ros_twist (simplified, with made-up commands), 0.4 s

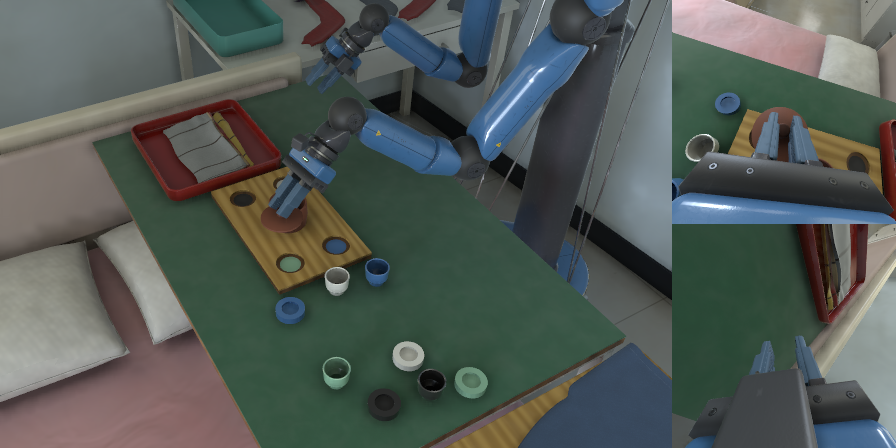R 502 -236 87, 67 0 -75, 75 0 67, 33. L 700 293 144, 67 29 -68, 40 -92 0, 18. Base. Camera 884 1376 1097, -20 -71 -67, -97 25 2

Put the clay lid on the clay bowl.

right_twist: {linear: {x: 0.000, y: 0.000, z: 0.000}, angular: {x: 0.00, y: 0.00, z: 0.00}}
right_gripper: {position: 0.033}
left_twist: {linear: {x: -0.050, y: -0.149, z: -0.008}, angular: {x: 0.01, y: 0.01, z: -0.15}}
left_gripper: {position: 0.013}
cmd_vel: {linear: {x: 0.000, y: 0.000}, angular: {z: 0.000}}
